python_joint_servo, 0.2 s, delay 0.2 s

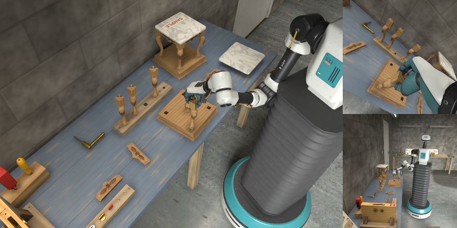R joints 13 0 112 -37 -104 52, 413 -327 234, 0 -2 -100, 38 -93 2, 26, tips 14 26 124, 20 67 126, 4 68 125, -12 59 122, -28 61 110. Torso joints 457. Base. Camera 955 359 1268, -32 -52 -79, -85 53 0
arm.servo_j([0.219, -0.006, 1.948, -0.640, -1.822, 0.907])
arm.gripper.move(0.026)
arm.move_thumb(0.014, 0.026, 0.124)
arm.move_index(0.020, 0.067, 0.126)
arm.move_middle(0.004, 0.068, 0.125)
arm.move_ring(-0.012, 0.059, 0.122)
arm.move_little(-0.028, 0.061, 0.110)
torso.move(0.457)
base.move(0.000, 0.000, 0.000)

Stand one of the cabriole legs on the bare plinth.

arm.servo_j([0.204, -0.008, 1.931, -0.637, -1.796, 0.926])
arm.gripper.move(0.011)
arm.move_thumb(0.017, 0.057, 0.113)
arm.move_index(0.020, 0.046, 0.119)
arm.move_middle(0.004, 0.057, 0.121)
arm.move_little(-0.027, 0.061, 0.110)
